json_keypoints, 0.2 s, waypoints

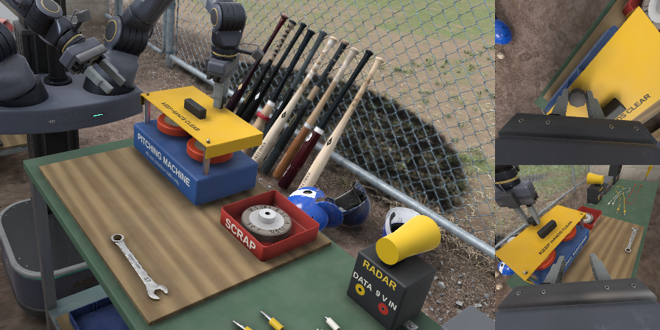R 467 4 261, 64 51 -57, 62 -78 -1, 48. L 531 274 206, 0 0 -100, 61 -79 0, 32. Base. Camera 1578 -410 736, -69 53 -50, 55 83 11
{"right": {"points": [390.4, -57.7, 330.2, 446.2, 30.1, 261.6, 488.3, -23.1, 261.2]}, "left": {"points": [531.0, 274.2, 326.1, 546.7, 253.6, 206.0, 515.1, 294.8, 206.1]}, "base": [0.0, 0.0, 0.000]}

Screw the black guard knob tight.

{"right": {"points": [390.7, -57.5, 330.6, 446.7, 30.1, 261.8, 488.6, -23.3, 261.5]}, "left": {"points": [531.0, 274.3, 326.6, 536.3, 244.0, 206.6, 525.2, 304.9, 206.6]}, "base": [-0.2, -0.4, 0.000]}
